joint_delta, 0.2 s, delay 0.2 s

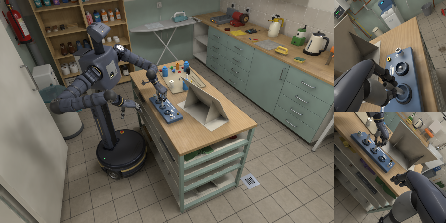R joints 128 89 -117 111 115 -68 -36, 432 -363 1093, 0 0 -100, 56 83 0, 96, tips 15 -12 123, 21 106 124, 4 106 125, -13 107 122, -28 104 102. L joints 52 24 -62 112 30 -83 47, 514 0 956, 4 -4 -100, -91 40 -5, 5, tips 15 -35 124, 24 -51 125, 6 -59 125, -10 -43 55, -22 -42 51. Torso joints 730. Base. Camera 994 -1260 1930, -26 73 -63, 96 29 -5

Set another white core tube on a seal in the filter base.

Rt500500500 L493501497496493509499495t500491497i499501500m500507497r500501500l501500500 B500500500
